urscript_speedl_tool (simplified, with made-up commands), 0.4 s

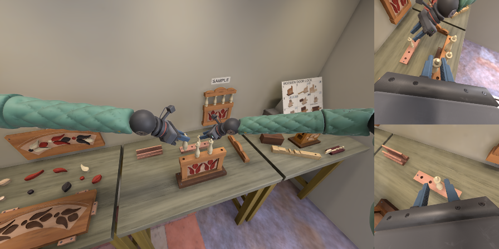R 102 561 651, -63 66 41, 54 -1 84, 38. L -8 400 453, 68 63 36, 46 0 -89, 19. Camera 685, 0 59 81, 100 0 0

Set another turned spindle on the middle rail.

right: speedl(in_tool([-0.001, 0.000, 0.002, 0.00, 0.00, 0.00]), a=5)
right: rq_move(167)
left: speedl(in_tool([-0.046, 0.051, -0.017, 0.00, 0.00, 0.00]), a=5)
left: rq_move(255)
